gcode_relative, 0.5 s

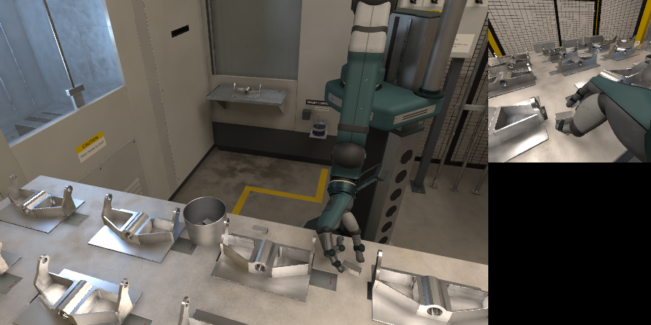R 513 477 922, 0 71 -71, 100 0 0, 21, tips 15 22 125, 15 72 126, 6 44 74. Camera 887 782 1453, -36 -76 -54, -89 45 -4

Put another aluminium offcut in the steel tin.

G91 G1 X-0.1 Y2.5 Z-7.5 A0.2 B0.0 C0.2 S19.5
M100 (thumb) -0.1 2.7 0.0
M100 (index) 0.1 -3.1 0.0
